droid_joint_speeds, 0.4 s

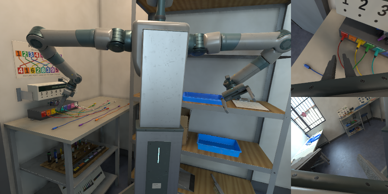R joints 69 110 -134 136 -84 93 -101, -118 -427 1048, -89 31 -33, 45 66 -60, 128. L joints 60 94 -108 117 -136 70 -33, 259 686 892, -10 47 -88, 98 21 0, 22. Torso joints 851. Base. Camera -889 128 1235, 98 -7 -20, -6 -100 4

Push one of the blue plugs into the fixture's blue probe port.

[-0.01, 0.03, 0.04, 0.02, 0.01, 0.03, 0.00, 0.00, 0.01, 0.03, -0.04, 0.02, 0.28, 0.14, 0.52, 0.83, -0.011, 0.000, 0.000, 0.000]
